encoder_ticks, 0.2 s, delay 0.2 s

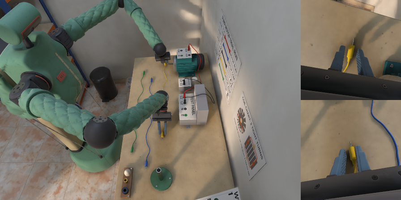R joints 102 32 -128 104 78 -100 -18, 742 -280 826, -2 -71 -70, -100 2 0, 22. L joints 101 48 -122 108 72 -85 -28, 754 350 827, 9 42 -90, 100 -3 8, 27. Torso joints 622. Base. Camera 830 -833 1842, -13 61 -78, 99 5 -13
3212,2412,587,3228,2935,915,1844,22,3200,2598,665,3277,2868,1085,1726,27,622,0,0,2048

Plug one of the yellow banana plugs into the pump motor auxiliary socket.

3204,2411,586,3225,2930,920,1848,23,3188,2592,666,3263,2890,1078,1712,26,622,0,0,2048
